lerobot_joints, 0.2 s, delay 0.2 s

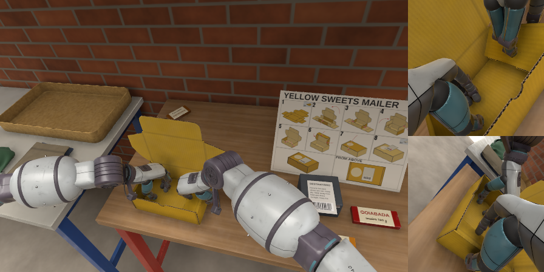R joints 86 49 -76 104 84 -51 -44, 684 -107 64, 22 -2 -98, 5 100 -1, 25, tips 22 28 153, 22 93 155, 9 54 91. L joints 84 42 -80 107 39 -59 46, 705 57 23, 0 1 -100, -90 44 0, 26, tips 19 -34 153, 30 -80 154, 6 -83 155. Torso joints 471. Base. Camera 239 -357 835, 66 28 -69, 28 -95 -12
{"right_j1.pos": 85.6, "right_j2.pos": 49.3, "right_j3.pos": -76.1, "right_j4.pos": 104.4, "right_j5.pos": 84.4, "right_j6.pos": -50.9, "right_j7.pos": -43.6, "right_grip.pos": 21, "right_thumb_x.pos": 22.1, "right_thumb_y.pos": 27.5, "right_thumb_z.pos": 152.8, "right_index_x.pos": 21.7, "right_index_y.pos": 92.5, "right_index_z.pos": 154.5, "right_middle_x.pos": 8.8, "right_middle_y.pos": 54.0, "right_middle_z.pos": 91.1, "left_j1.pos": 83.6, "left_j2.pos": 42.1, "left_j3.pos": -80.4, "left_j4.pos": 107.5, "left_j5.pos": 39.4, "left_j6.pos": -58.7, "left_j7.pos": 45.9, "left_grip.pos": 22, "left_thumb_x.pos": 18.7, "left_thumb_y.pos": -34.4, "left_thumb_z.pos": 152.8, "left_index_x.pos": 29.5, "left_index_y.pos": -79.7, "left_index_z.pos": 154.0, "left_middle_x.pos": 5.7, "left_middle_y.pos": -82.8, "left_middle_z.pos": 154.6, "t1.pos": 471.0, "forward.pos": 0.0, "left.pos": 0.0, "turn_left.pos": 0.0}

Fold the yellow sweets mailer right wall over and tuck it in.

{"right_j1.pos": 86.6, "right_j2.pos": 48.5, "right_j3.pos": -77.2, "right_j4.pos": 104.0, "right_j5.pos": 81.6, "right_j6.pos": -52.9, "right_j7.pos": -41.5, "right_grip.pos": 14, "right_thumb_x.pos": 22.0, "right_thumb_y.pos": 33.0, "right_thumb_z.pos": 151.8, "right_index_x.pos": 22.8, "right_index_y.pos": 85.6, "right_index_z.pos": 153.6, "right_middle_x.pos": 8.8, "right_middle_y.pos": 54.0, "right_middle_z.pos": 88.1, "left_j1.pos": 82.4, "left_j2.pos": 41.9, "left_j3.pos": -80.9, "left_j4.pos": 106.5, "left_j5.pos": 37.7, "left_j6.pos": -57.5, "left_j7.pos": 46.4, "left_grip.pos": 23, "left_thumb_x.pos": 21.7, "left_thumb_y.pos": -34.1, "left_thumb_z.pos": 153.5, "left_index_x.pos": 29.6, "left_index_y.pos": -82.5, "left_index_z.pos": 154.9, "left_middle_x.pos": 5.7, "left_middle_y.pos": -83.2, "left_middle_z.pos": 154.9, "t1.pos": 469.8, "forward.pos": 0.0, "left.pos": 0.0, "turn_left.pos": 0.0}
